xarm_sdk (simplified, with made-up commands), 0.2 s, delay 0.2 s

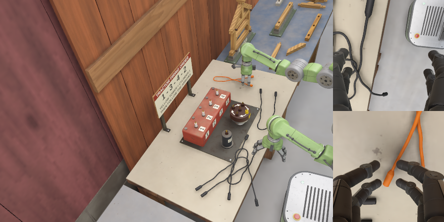R 600 -387 29, 0 0 -100, 19 -98 0, 26, tips 19 -21 146, 18 21 146, -18 21 147, -18 -21 146. L 357 136 65, 9 -8 -99, -99 -6 -8, 126, tips 18 74 147, 18 -74 147, -18 -74 147, -18 74 147. Base. Camera 271 1082 1423, 38 -57 -73, -90 -39 -16
right.set_servo_cartesian([599.9, -387.0, 28.5, -180.0, -0.1, 10.7])
right.set_gripper_position(174)
right.move_thumb(18.7, -21.0, 146.4)
right.move_index(18.4, 20.8, 146.5)
right.move_middle(-18.4, 20.7, 146.6)
right.move_ring(-18.4, -20.7, 146.4)
left.set_servo_cartesian([357.1, 136.4, 64.7, -175.3, -4.8, -86.7])
left.set_gripper_position(850)
left.move_thumb(18.4, 74.0, 146.6)
left.move_index(18.4, -74.1, 146.5)
left.move_middle(-18.4, -74.1, 146.5)
left.move_ring(-18.4, 74.1, 146.5)
base.move(0.0, 0.0, 0.0)

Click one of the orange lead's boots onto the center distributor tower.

right.set_servo_cartesian([600.2, -386.8, 49.8, -180.0, 0.0, -5.7])
right.set_gripper_position(179)
right.move_thumb(18.7, -21.6, 146.4)
right.move_index(18.4, 20.6, 146.4)
right.move_middle(-18.4, 21.0, 146.8)
right.move_ring(-18.4, -21.1, 146.5)
left.set_servo_cartesian([357.2, 136.3, 64.7, -175.4, -4.8, -86.7])
base.move(-0.1, 0.0, 0.0)
